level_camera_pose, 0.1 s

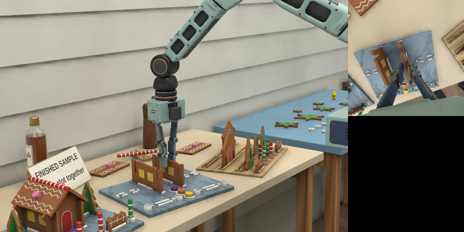R -31 470 1532, 0 100 0, 78 0 63, 17. Base. Camera 549, -1 22 98, 100 3 0
R492617633500600500578500563017 B500500500

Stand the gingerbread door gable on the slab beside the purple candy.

R492613633500600500578500562021
